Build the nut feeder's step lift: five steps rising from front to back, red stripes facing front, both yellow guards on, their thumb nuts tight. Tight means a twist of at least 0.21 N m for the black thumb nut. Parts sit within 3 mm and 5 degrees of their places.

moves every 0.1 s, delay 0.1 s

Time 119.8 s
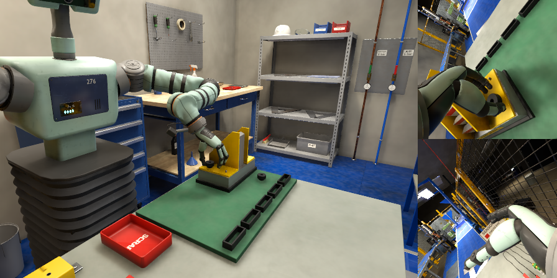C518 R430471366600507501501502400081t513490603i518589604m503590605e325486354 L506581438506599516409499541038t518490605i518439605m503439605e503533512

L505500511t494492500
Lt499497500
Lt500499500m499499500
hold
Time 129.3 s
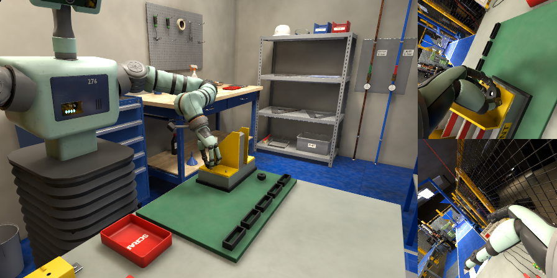C518 R430471367600507502501502400081t513490603i518589604m503590605e326486354 L504582439514599510440500580016t518477604i525445606m503451605e500535527

Lm501509496
hold
Lt498478492i501518493m501508496
Lt498492498i501506499m500503499
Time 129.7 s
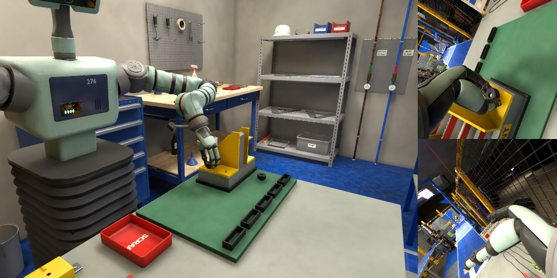C518 R430471366600507501501502400081t513490603i518589604m503590605e326486354 L503582439514599508445501584018t517477604i516444605m503448606e500535528

Lt500501500i500499500m500499500
Li499499500
Lt499502500i499499500m500498500
Lt499502500i499499500m500497500
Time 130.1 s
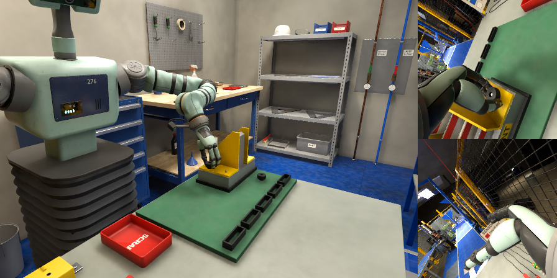C518 R430471366600507501501502400081t513490603i518589604m503590605e326486354 L504581439514599509445501583022t518479604i516441606m503447606e500535528

Lt498505500i499495500m500493500
Lt497506500i500493499m500491499
Lt497504500i501496499
Lt497501500i502500499
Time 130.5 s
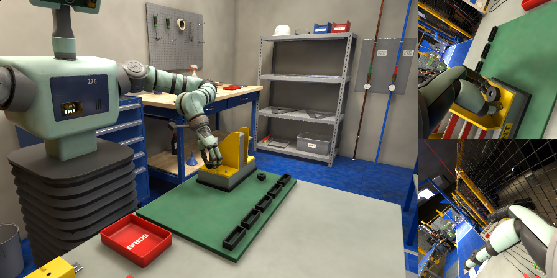C518 R430471366600507501501502400081t513490603i518589604m503590605e326486354 L504581439514599509445501583031t516483604i516437606m503441606e500535528

hold
Li501501500
hold
Lm501500500
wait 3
L499499500
L499500500
hold
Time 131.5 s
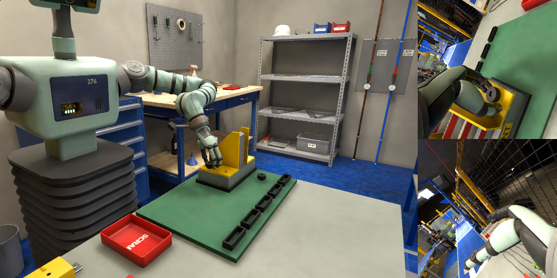C518 R430471366600507501501502400081t513490603i518589604m503590605e326486354 L504582439514599509445500583035t513484604i518437605m504437605e500535528

hold
hold
L499498501500493500500
L499498500500485500500
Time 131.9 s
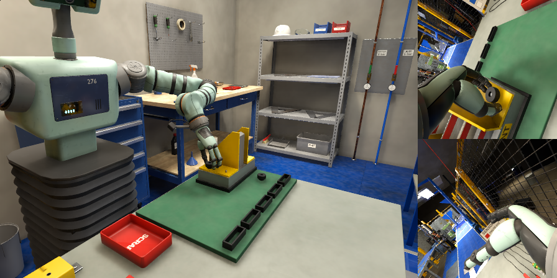C518 R430471366600507501501502400081t513490603i518589604m503590605e326486354 L504582439514599509445500583035t513484604i518437605m504437605e500535528

L499499500500477500500
L499499500500471500500
L499498499500469500500
L499498499501469500500
